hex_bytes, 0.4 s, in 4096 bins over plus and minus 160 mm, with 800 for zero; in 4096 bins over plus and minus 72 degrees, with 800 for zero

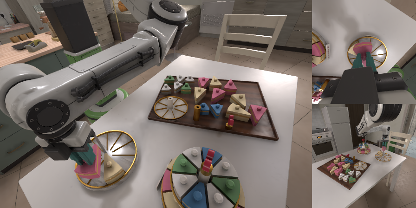R -221 340 189, 0 100 1, -100 0 4, 16. Base. Camera 484, -7 66 75, 99 10 0

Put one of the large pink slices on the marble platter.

7F38218A58047FC810DFF800800800
